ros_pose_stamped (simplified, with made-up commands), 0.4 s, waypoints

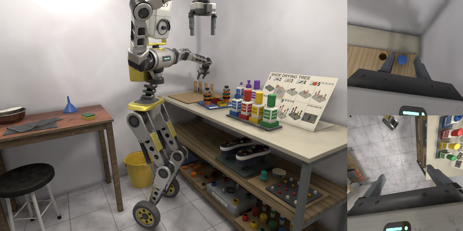R 406 -225 1291, 0 0 -100, 57 82 1, 110. L 73 847 933, -47 44 -77, 69 72 -1, 50. Base. Camera 704 -1265 1231, -39 87 -30, 92 39 -4
right_pose: {position: {x: 0.4062, y: -0.2249, z: 1.2908}, orientation: {x: 0.300, y: 0.954, z: 0.003, w: 0.001}}
right_gripper: {position: 0.1100}
left_pose: {position: {x: 0.0733, y: 0.8466, z: 0.9328}, orientation: {x: -0.350, y: -0.873, z: -0.123, w: 0.317}}
left_gripper: {position: 0.0498}
base: {forward: 0.0000, left: 0.0000, turn_left: 0.000}

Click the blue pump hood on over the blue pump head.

right_pose: {position: {x: 0.4065, y: -0.2243, z: 1.2906}, orientation: {x: 0.297, y: 0.955, z: 0.002, w: 0.001}}
left_pose: {position: {x: 0.0685, y: 0.8540, z: 0.9239}, orientation: {x: -0.348, y: -0.873, z: -0.126, w: 0.319}}
